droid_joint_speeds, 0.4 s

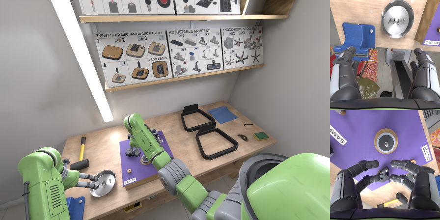R joints -16 12 53 41 134 132 6, 571 -52 173, 1 4 -100, -79 62 2, 22, tips 19 -19 130, 18 19 131, -18 19 130, -18 -19 131. L joints 9 -31 91 56 114 155 -165, 444 253 227, 0 0 -100, 0 -100 0, 126, tips 18 74 147, 18 -74 147, -18 -74 147, -18 74 147. Torso joints 792. Base. Camera 110 -35 851, 71 -31 -63, -40 -92 0

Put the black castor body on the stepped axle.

[-0.17, 0.91, -0.74, -0.50, 0.20, -0.45, -0.09, 0.82, 0.000, 0.000, 0.000, 0.000, 0.000, 0.000, 0.000, 0.000, 0.000, 0.000, 0.000, 0.000, 0.00, -0.04, 0.02, 0.02, -0.01, 0.01, 0.00, 0.00, 0.000, 0.000, 0.000, 0.000, 0.000, 0.000, 0.000, 0.000, 0.000, 0.000, 0.000, 0.000, 0.000, 0.000, 0.000, 0.000]
